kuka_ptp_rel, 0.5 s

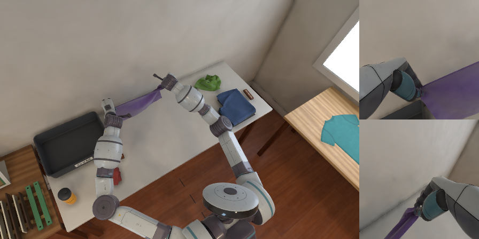R joints 125 19 -55 58 29 -98 90, 1054 -202 303, 33 16 -93, 46 -89 1, 0, tips 22 47 153, 30 64 155, 6 58 154. L joints 130 39 -77 76 53 -51 46, 1053 212 305, 45 -13 -88, -89 0 -46, 0, tips 20 -45 154, 26 -62 154, 7 -58 153. Torso joints 280. Base. Camera 136 402 1546, 41 -36 -84, -55 -83 8

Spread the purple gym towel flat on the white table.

R: PTP_REL {A1 -2.38, A2 3.36, A3 -0.66, A4 8.37, A5 1.14, A6 -3.96, A7 2.60}
R: GRIP(0.3)
L: PTP_REL {A1 -0.50, A2 4.26, A3 -2.36, A4 8.12, A5 -4.64, A6 0.97, A7 7.26}
L: GRIP(0.5)
SET_torso({t1 -7.5})
